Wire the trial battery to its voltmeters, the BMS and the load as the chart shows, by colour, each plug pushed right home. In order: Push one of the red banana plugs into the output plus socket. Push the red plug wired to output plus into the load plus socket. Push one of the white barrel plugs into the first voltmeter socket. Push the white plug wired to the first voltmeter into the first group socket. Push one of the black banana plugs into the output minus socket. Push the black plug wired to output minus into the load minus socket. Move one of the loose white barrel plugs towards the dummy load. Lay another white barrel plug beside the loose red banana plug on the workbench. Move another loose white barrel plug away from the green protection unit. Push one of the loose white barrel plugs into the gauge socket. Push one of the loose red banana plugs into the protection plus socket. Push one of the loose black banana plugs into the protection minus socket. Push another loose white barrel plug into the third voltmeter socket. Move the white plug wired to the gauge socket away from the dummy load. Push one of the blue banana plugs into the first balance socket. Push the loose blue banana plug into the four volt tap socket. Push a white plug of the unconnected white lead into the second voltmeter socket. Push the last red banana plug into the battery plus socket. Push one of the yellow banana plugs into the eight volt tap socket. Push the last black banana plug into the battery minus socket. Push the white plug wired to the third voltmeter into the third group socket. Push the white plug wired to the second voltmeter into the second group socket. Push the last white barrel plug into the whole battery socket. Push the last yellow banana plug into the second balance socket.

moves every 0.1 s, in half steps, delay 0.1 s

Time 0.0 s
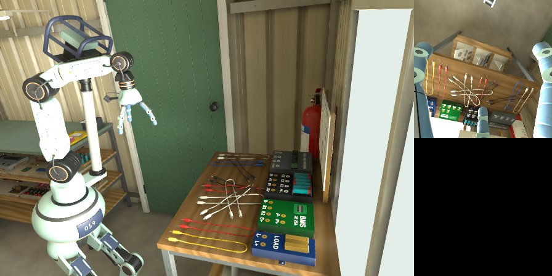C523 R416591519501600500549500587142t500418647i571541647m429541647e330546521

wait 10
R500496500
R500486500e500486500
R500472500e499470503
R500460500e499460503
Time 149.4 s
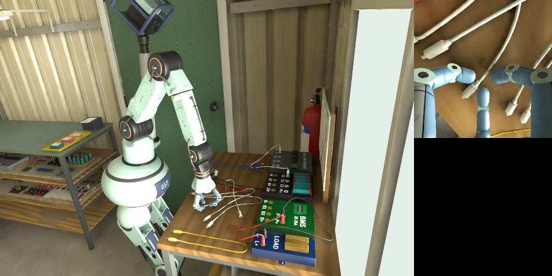C523 R482678486500600500543500410024t500480633i518510633m483510632e457535511

hold
R500496500
R500492500
R500484500499500498500
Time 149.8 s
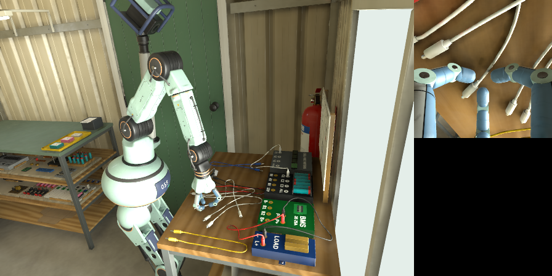C523 R482677486500600500543500410025t500480633i518510633m482510633e457535512

R501474502497500497500
R500450506494500493500
R500424513493502490500
R499410525493508490500
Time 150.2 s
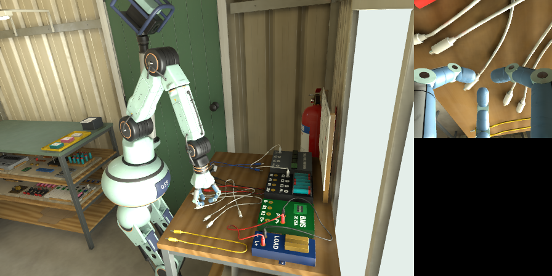C523 R482668487504600497543495410025t500480633i518510633m482510633e449526519

R501408539496518493500
R502426549504526499500
R504456555511532507500
R504488541512528511500
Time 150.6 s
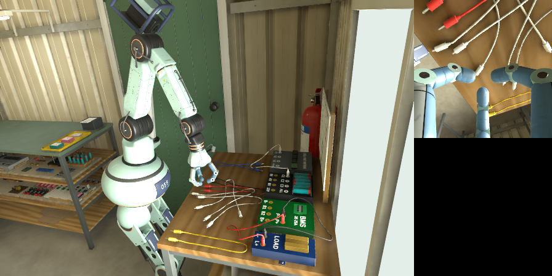C523 R482651495508600494531492405025t500480633i518510633m482510633e438518530

R504508520508518512500
R502514508505510509500
hold
R500502500502500499500
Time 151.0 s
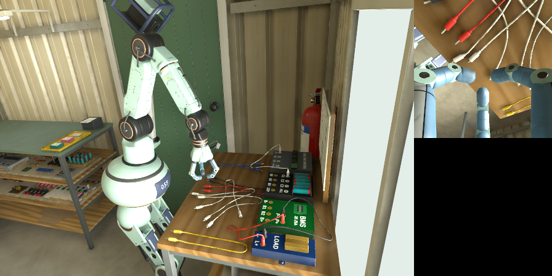C523 R483651501500600499517499401025t500480633i518510633m482510633e440519531

hold
R500500500
hold
R500510500
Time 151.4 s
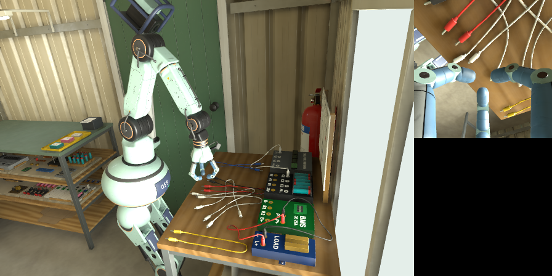C523 R483651501500600500517500401025t500480633i518510633m482510633e440519531

R500528500
R502550501500498500500
R504570501
R504576501
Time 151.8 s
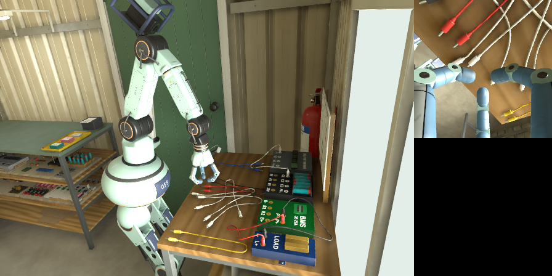C523 R483660501500600500518500402025t500480633i518510633m482510633e448524526

R504572499
R502562499499498498500
R500550500
R500532500
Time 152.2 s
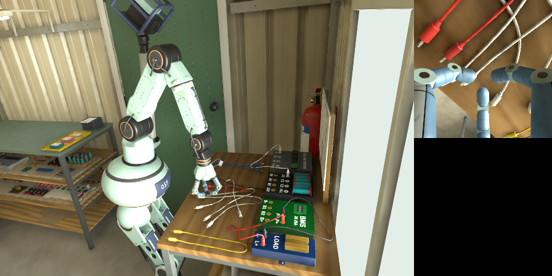C523 R484675501500600500518500402025t500480633i518510633m482510633e458532520

R500520500
R498512501
hold
hold
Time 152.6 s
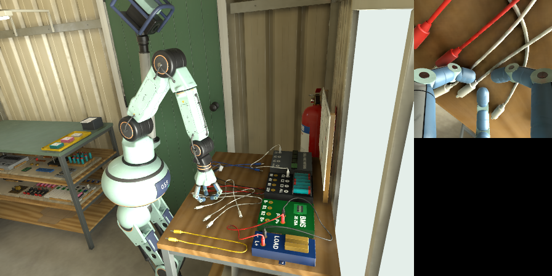C523 R484679501500600500518500402024t500480632i518510633m482510633e460534518

hold
Rt500505501i495497500m505498500
hold
Rt500499500i495497499m505497499
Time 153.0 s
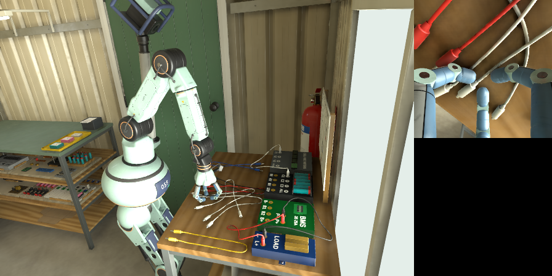C523 R484679501500600500518500402020t500482633i516509633m485509633e460534518

Ri495497500m505497500
Ri495497500m504497500
Ri496497500m504497500
Ri495497499m505497499
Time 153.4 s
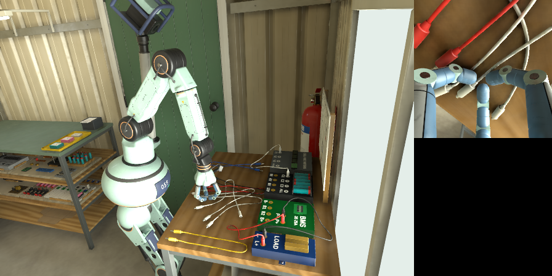C523 R484679501500600500518500402012t500481631i510506633m490506633e460534518

Ri495497500m505498500
Ri495498500m505498500
Ri495498500m505498500
Rt500499501i494497499m506497499
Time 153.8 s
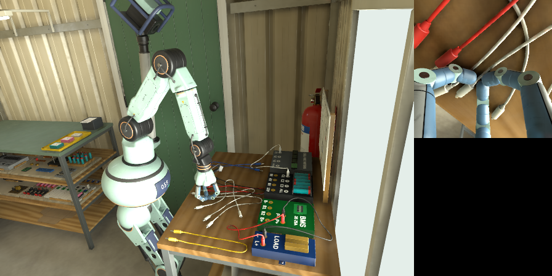C523 R484679501500600500518500402006t500481632i506503634m493503634e460534518

hold
Rt500504500i495498496m505498496
Rt500508497i490496492m510496492
Rt500510495i485494488m514493488
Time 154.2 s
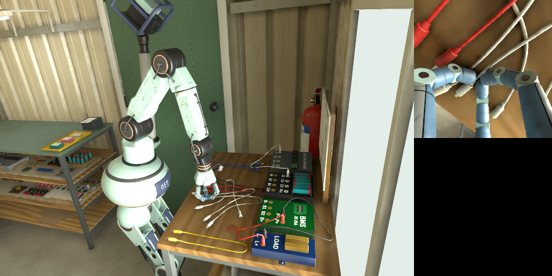C523 R484679501500600500518500402005t500481632i506501635m494502635e460534518

Rt500510494i483493486m517493486
R500500500t500509495
R500496500
R500488500t500507496i485495489m515493489
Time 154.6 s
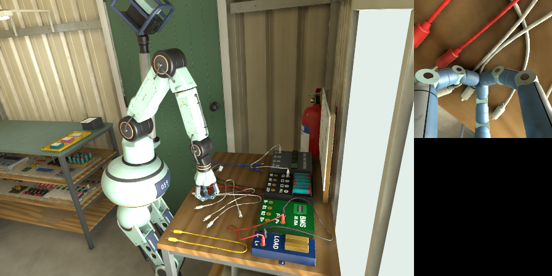C523 R484679501500600500518500402002t500486631i506499633m494501634e460534518

R500476500t500504498i488497493m511495493
R500464500t500503499i490498494m510496494
R500452500t500503499i491499495m509497495
R500444500t500504498i490498494m509496494
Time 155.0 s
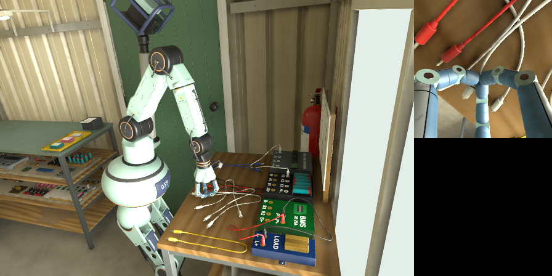C523 R484672501500600500518500402002t500485632i506499634m495502635e454529522

R500440500i489498493m510496493
R500442500t500505497i488497492m511495492
R502454499
R502468499
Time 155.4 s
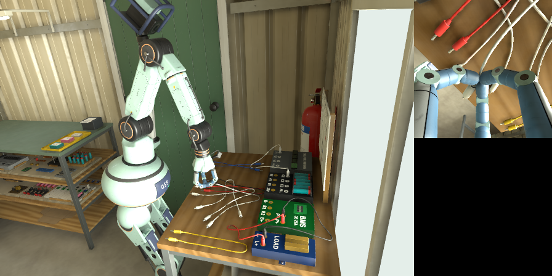C523 R484661501501600500518500402001t500485632i506500635m495502635e447523527

R500484500501500502500
hold
hold
R501500502500498500500
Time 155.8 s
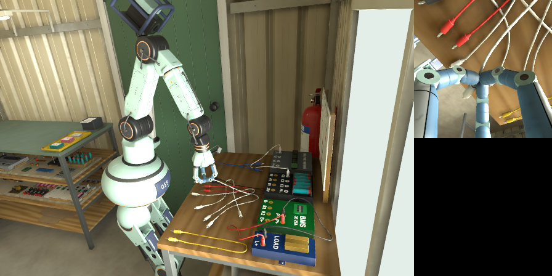C523 R484656501500600500518500402001t500485632i506500635m495502635e444521529

R502496501500488500500
R504490501499476502500
R509484503499458504500
R515482508500444506500
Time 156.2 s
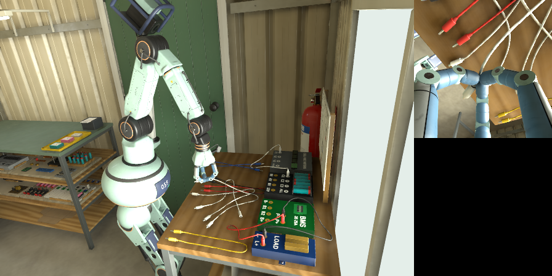C523 R484655501499600499527500404001t500485632i506500635m495502635e444521529

R520482511500438508500
R523484514500436508500t500506496i487496490m513494490
R527486515501436510500t500507496i485495489m514493489
R527488515501436510500t500508495i484495488m515493488
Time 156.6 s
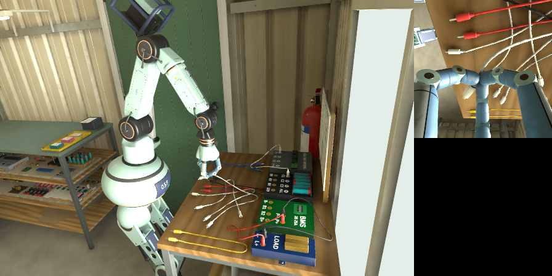C523 R489651504493600497572503430001t500485632i506499635m494502635e445521532

R529490514503436510500t500507496i486495490m513494490
R530490516503438510500t500505497i488497492m510495492
R530490516501438512500t500503498i490498494m508497494
R532490518501436512500
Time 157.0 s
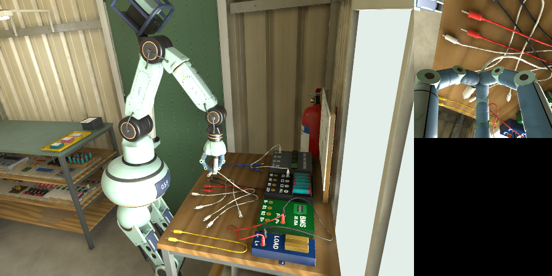C523 R495649507487599493595510472000t500486633i506500635m496501634e449522534

R534492517501438512500t500504497m509496493
R534494517502438514500t500505497i489497492m510495493
R535494519502438514500i488497492m511495492
R535494521503438516500t500506496i487496491
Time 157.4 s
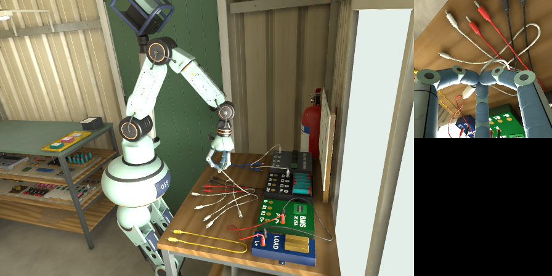C523 R503647511482597487596521520001t500485633i506500635m495501634e455525536

R535494521501438516500i486496490m512494491
R537496520501438516500t500507496m513494490
R539496520501438518500t500508495i485495489m514494489
R537498520502440520500i485495488m514493489
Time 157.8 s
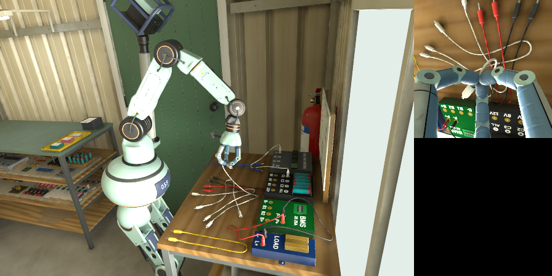C523 R509645515478595479577530557001t500486633i505500635m495501634e459527539

R540498522500440521500t500506496i486496490m513494491
R540498522500438523500t500503498i490498494m509496494
R540498524501438525500
R542498523499442523500
